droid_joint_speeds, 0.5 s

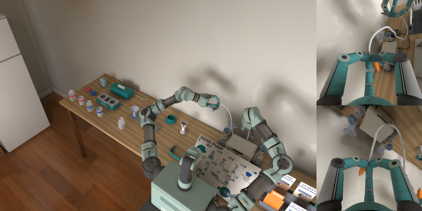R joints 119 22 -86 82 -127 109 111, 612 -86 391, 53 5 -85, -9 100 1, 0, tips 0 -13 131, 5 3 135, -5 2 135. L joints 98 48 -66 91 -90 61 -119, 621 136 432, 54 -76 -36, -83 -56 -7, 0, tips 0 13 132, 6 -2 134, -4 -3 134. Torso joints 363. Base. Camera -546 -273 1468, 59 46 -67, 62 -79 1

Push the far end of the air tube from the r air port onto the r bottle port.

[0.00, 0.00, 0.00, 0.00, 0.00, 0.00, 0.00, 0.96, 0.000, 0.000, 0.000, 0.000, 0.000, 0.000, 0.000, 0.000, 0.000, 0.00, 0.00, 0.00, 0.00, 0.00, 0.00, 0.00, 0.96, 0.000, 0.000, 0.000, 0.000, 0.000, 0.000, 0.000, 0.000, 0.000, 0.000, 0.017, -0.044, 0.012]
